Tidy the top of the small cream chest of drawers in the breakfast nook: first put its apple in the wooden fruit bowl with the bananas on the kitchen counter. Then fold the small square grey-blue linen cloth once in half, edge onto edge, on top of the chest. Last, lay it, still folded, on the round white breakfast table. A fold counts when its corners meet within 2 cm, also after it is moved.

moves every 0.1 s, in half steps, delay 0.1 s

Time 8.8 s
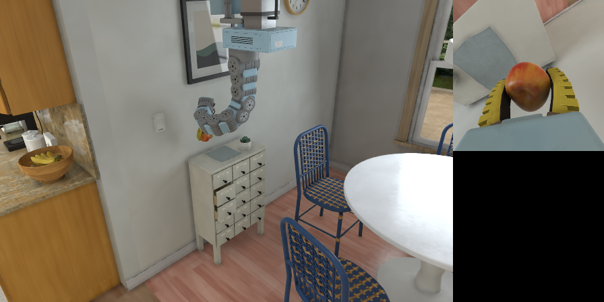C525 R456713759487598515411495454067e461655693

hold
hold
hold
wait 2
B500502500
B500507500
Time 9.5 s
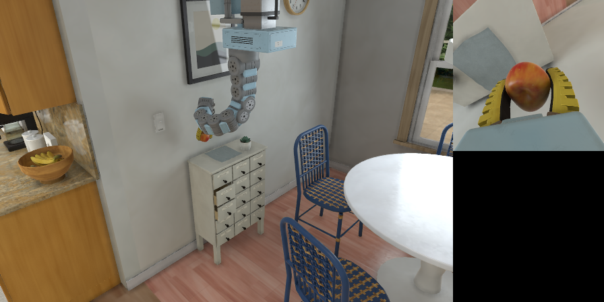C525 R456713759486598515411494454067e461655692

B500513500
B500519500
B500524500
B500529500
B499534500
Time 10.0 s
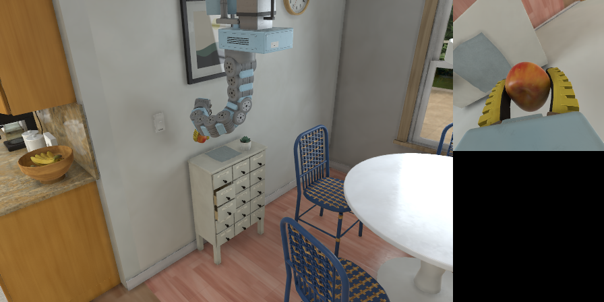C525 R450713753486598515411494454067e455655687

B499539500
B500543500
B500547500
R500500500 B500551501
B499555501
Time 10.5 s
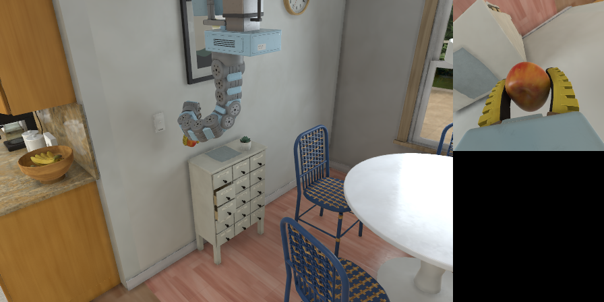C525 R433713738486598515411494454067e438655672

B499559500
B500562500
B500564500
B499566500
B499569500
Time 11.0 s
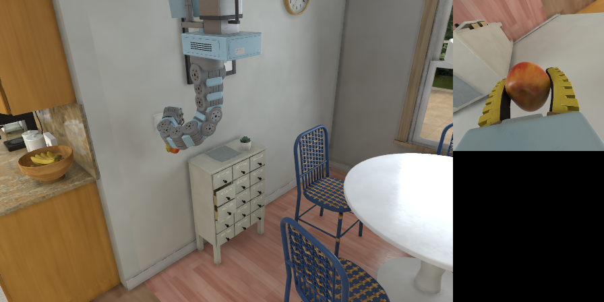C525 R408713716486598515411494454067e413655650

B500571500
B500572501
B499572501
B499572500
B500572500
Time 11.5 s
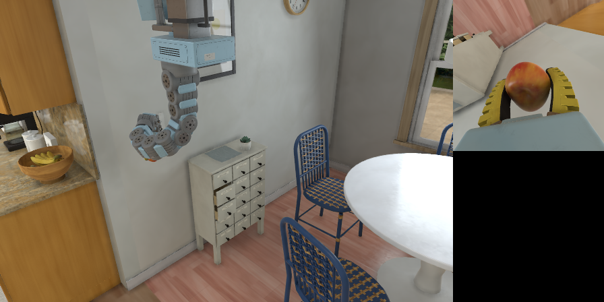C525 R379713690486598515411494454067e384655623

B500571500
B500570500
B500569500
B499568500
B499565501
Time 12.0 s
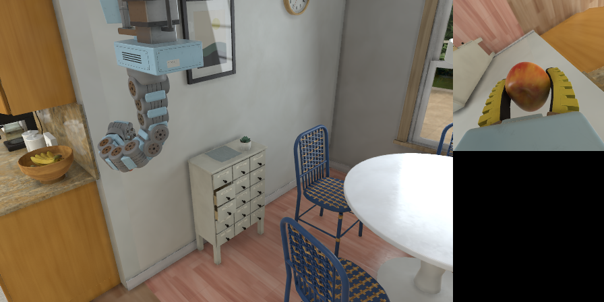C525 R349713663486598515411494454067e354655597

B500563501
B500560500
B500556500
B500553500
B499549500
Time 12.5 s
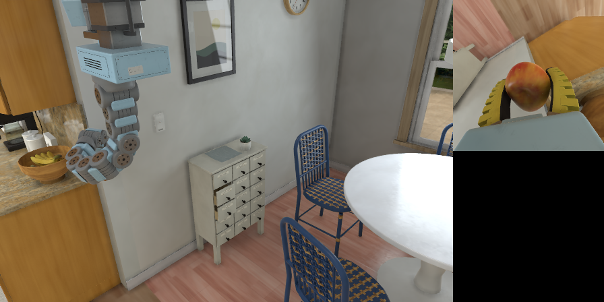C525 R323713640486598515412494454067e328655574

B499545500
B500540500
B500536500
B500531500
B500526500
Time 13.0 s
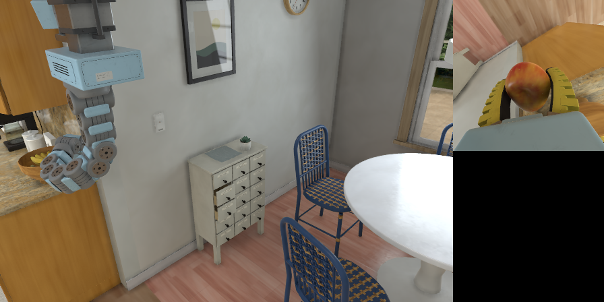C525 R305713624486598515412494454067e310655557

B500520500
B500515500
B500510500
hold
hold
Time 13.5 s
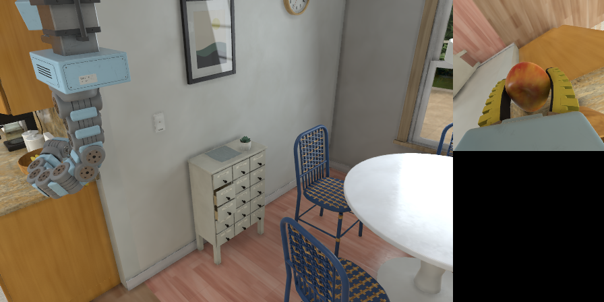C525 R297713617486598515412494454067e303655550

hold
hold
hold
R492494502
R480488504503500501500e497504499
R463478508504500501500
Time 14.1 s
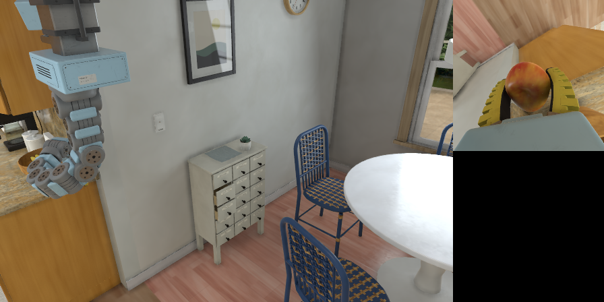C525 R297713617486598515411494454067e302655550

R446470509507500502500e482496497
R427458515509500503500e475490495
R419452517511500503500e467480496
R414450519511500503500e463472497
R415452516512500505500e464470499
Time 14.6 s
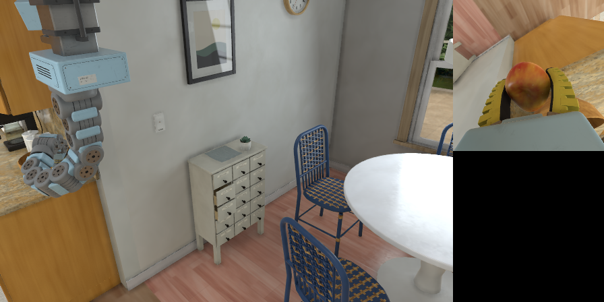C525 R280704620484596523411497454067e296653550

R414450521514500504500
R417452524512502505500
R423456535512504505500
R427460548514508504500
R438468564513512507500
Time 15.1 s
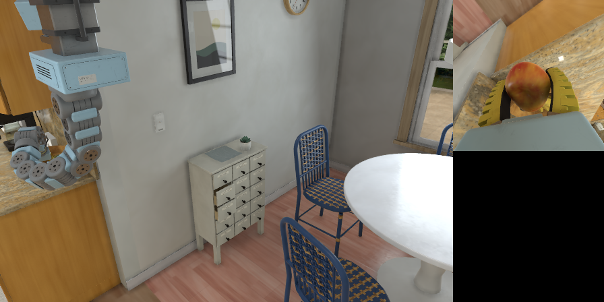C525 R257691627483593534411500455067e286646553

R452474574513514508500
R467482574513512507500
R478492564508512506500
R488494548506510505500
R493496532503506503500
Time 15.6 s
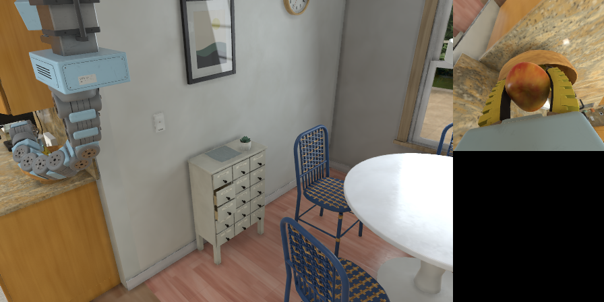C525 R245685643484588545406501465067e282645568

R497500511
hold
hold
hold
R494502508
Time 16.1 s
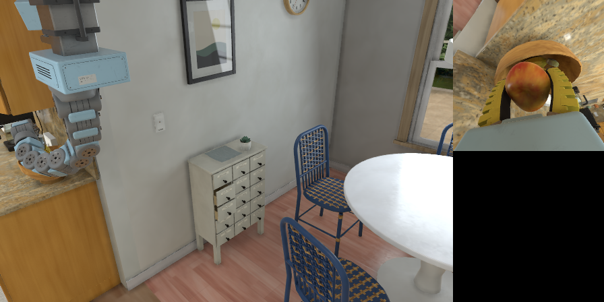C525 R243685648485587547405500469067e282645571

R487508519497500499500
R478518530491500497500
R474530536487498498500
R479540534489498497500
R488552523489500499500
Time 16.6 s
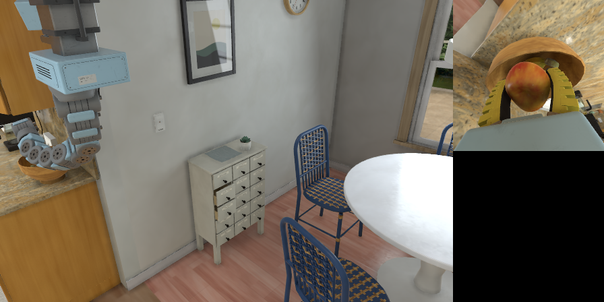C525 R239689654487590542405501470067e282644583

R492552513492500501500
R497552505491498499500
R501552502
R501548504496500499500
R499540504496500499500
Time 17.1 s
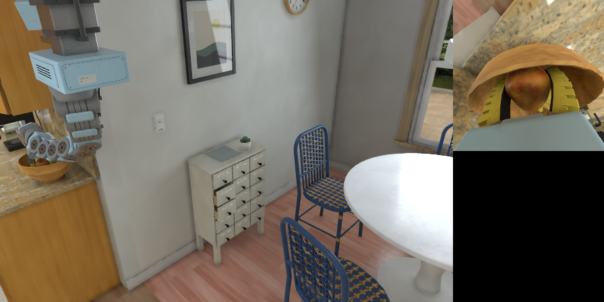C525 R237702658489593536405501469067e285646595

R499532509496500499500
R502526508e507498523
R505524509e506496519
R507518508e502500512
hold
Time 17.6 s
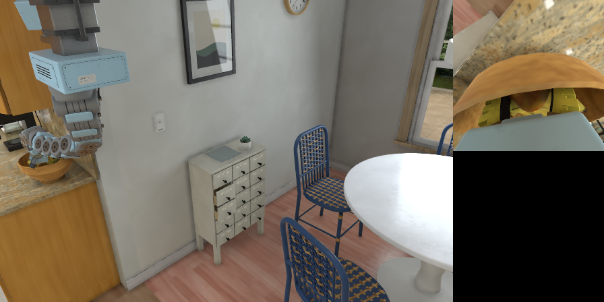C525 R236712659489594533405500469067e286647601

hold
hold
hold
R503506495498500501510
hold
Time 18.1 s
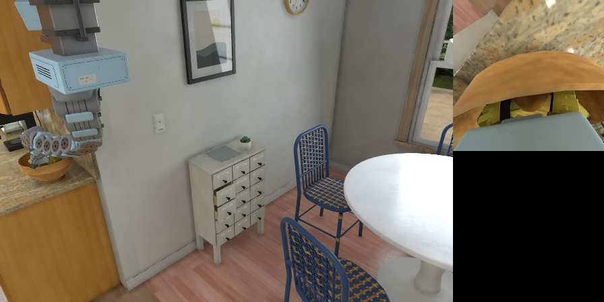C525 R236713660489594533405500470067e286647601

R500504494
hold
hold
hold
R498496492
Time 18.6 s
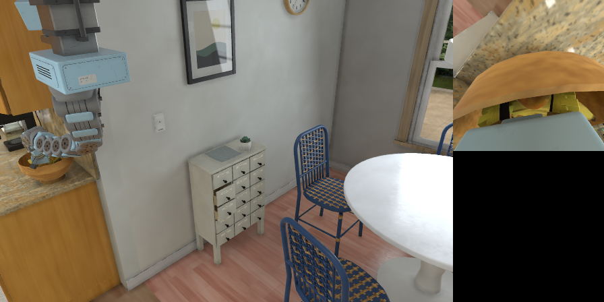C525 R237713660490594533404500470079e287647602

R498486488
R500470481
R503450476502498499500
R507430475506498500500
R508418472509498501500
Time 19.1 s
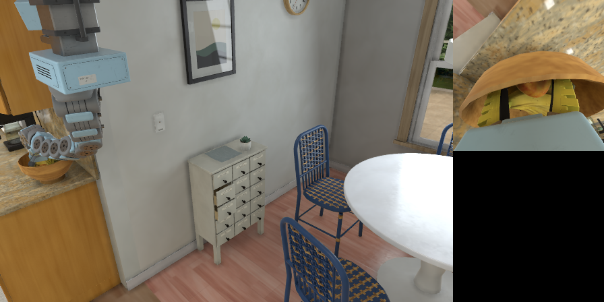C525 R237706657489594533405499469081e285646596

R513426454506496500500
R522446432501490497500
R529472413499486496500
R537494406494484494500
R552508414491482492500
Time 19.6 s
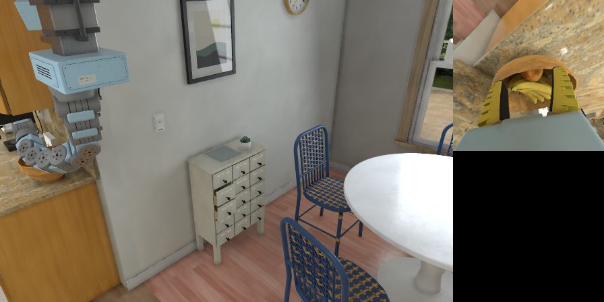C525 R241690644485592536407499463081e282643572

R572516435491484492500e515500434
R588526453489486491500e523506461
R597528474489490491500e527520485
R599528488489492491500
R600530491491492490500
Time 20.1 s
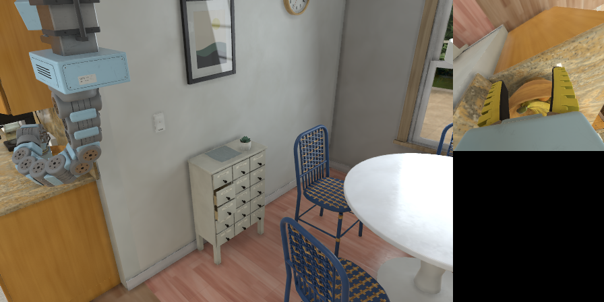C525 R263694626485596525414499449081e287645557

R601530495491492490500e530516509
R599530502489492491500e529512520
R600530510489492493500e528504529
R599532515491492492500e530508535
R595532522491494492500e533518546
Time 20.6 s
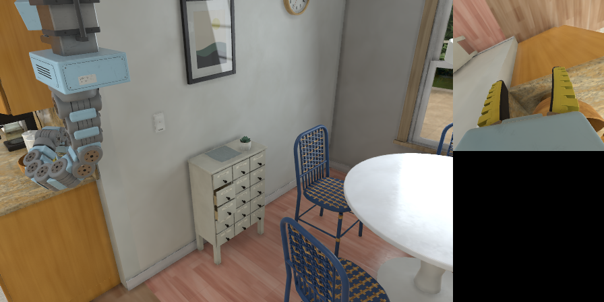C525 R290702626489598515418500443081e296649561

R594532531491496492500e532512555
R592532538492496494500e535510558
R587530544494494495500e542518566
R586530546494494495500
R587532548494496495500
